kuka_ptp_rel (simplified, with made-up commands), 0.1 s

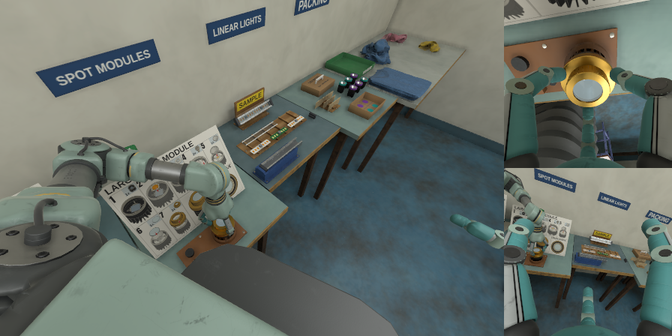R joints 16 29 31 132 -105 102 -130, 386 -219 485, 43 90 -8, 87 -44 -22, 142, tips 0 -82 147, 71 41 147, -71 41 147. L joints 50 56 -85 122 84 -93 -82, 337 261 95, -1 -1 -100, 100 2 -1, 66, tips 0 41 146, 35 -20 146, -36 -20 146. Torso joints 486. Base. Head 25 50. Camera 94 33 757, 58 27 -77, 42 -91 0

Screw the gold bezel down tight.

L: PTP_REL {A1 -0.37, A2 0.10, A3 0.39, A4 0.10, A5 -0.21, A6 -0.02, A7 11.80}
L: GRIP(66.4)
